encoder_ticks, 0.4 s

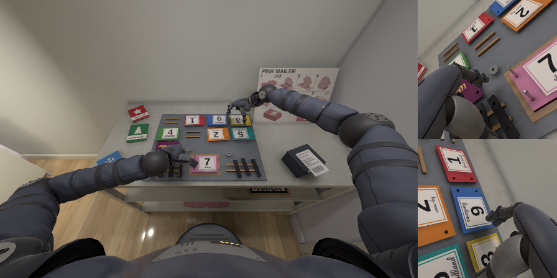R joints 78 33 -93 65 96 -41 -17, 681 -151 91, 1 1 -100, 71 70 2, 96, tips 15 -9 124, 24 102 125, 6 102 125, -10 40 66, -21 39 59. L joints 40 46 -70 133 17 -88 74, 418 127 71, 1 -1 -100, -100 5 -1, 96, tips 15 9 124, 24 -102 126, 7 -102 126, -9 -40 66, -22 -39 60. Torso joints 710. Base. Head 0 52. Camera 125 0 615, 61 0 -79, 0 -100 0
2939,2423,994,2793,3137,1581,1852,96,15,-9,124,24,102,125,6,102,125,-10,40,66,-21,39,59,2506,2566,1254,3560,2245,1049,2885,96,15,9,124,24,-102,126,7,-102,126,-9,-40,66,-22,-39,60,710,0,0,2048,2047,2641

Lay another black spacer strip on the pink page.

2938,2422,994,2792,3137,1582,1851,96,15,-8,124,24,102,125,6,102,125,-10,40,66,-21,40,59,2481,2533,1239,3534,2187,981,2973,95,15,8,124,24,-101,126,7,-102,126,-9,-41,66,-21,-39,59,711,0,0,2048,2048,2639
